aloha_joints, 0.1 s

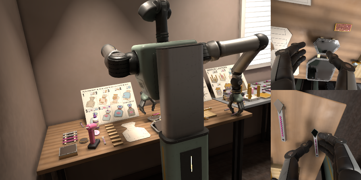R joints 61 109 -106 104 -46 -1 -114, 195 -628 18, 0 -1 -100, -95 -31 0, 17, tips 0 -18 145, 23 16 147, 0 17 146, -23 17 146. L joints 103 2 -122 106 -56 4 -75, 414 -21 89, 0 0 -100, 6 -100 0, 57, tips 0 38 145, 23 -37 147, 0 -36 147, -23 -37 147. Torso joints 759. Base. Camera -872 442 605, 93 -27 -25, -31 -95 -10
[1.790, 0.032, -2.130, 1.850, -0.981, 0.066, -1.306, 0.45, 0.000, 0.038, 0.145, 0.023, -0.037, 0.147, 0.000, -0.036, 0.147, -0.023, -0.037, 0.147, 1.072, 1.896, -1.850, 1.813, -0.795, -0.021, -1.997, 0.14, 0.000, -0.018, 0.145, 0.023, 0.016, 0.147, 0.000, 0.017, 0.146, -0.023, 0.017, 0.146, 0.759, 0.000, 0.000, 0.000]

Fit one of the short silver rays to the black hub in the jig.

[1.790, 0.030, -2.129, 1.848, -0.982, 0.067, -1.305, 0.46, 0.000, 0.038, 0.145, 0.023, -0.037, 0.147, 0.000, -0.037, 0.147, -0.023, -0.037, 0.147, 1.071, 1.893, -1.853, 1.809, -0.793, -0.019, -1.998, 0.07, 0.000, -0.013, 0.145, 0.023, 0.011, 0.147, 0.000, 0.013, 0.146, -0.023, 0.013, 0.146, 0.758, 0.000, 0.000, 0.000]
